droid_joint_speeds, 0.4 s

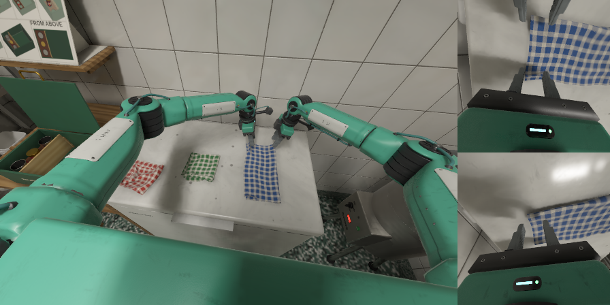R joints 71 26 -84 67 -91 74 126, 700 -124 51, -6 25 -97, -100 -5 5, 38. L joints 77 10 -96 60 -84 68 -44, 693 -19 51, -6 -25 -97, -100 3 5, 38. Torso joints 720. Base. Head 9 52. Camera 132 10 654, 61 9 -79, 15 -99 0

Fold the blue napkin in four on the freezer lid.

[0.00, 0.00, 0.00, 0.00, 0.01, -0.01, 0.03, 0.65, -0.01, -0.03, 0.01, -0.07, 0.02, 0.02, -0.05, 0.66, 0.000, 0.000, 0.000, 0.000, 0.00, 0.00]
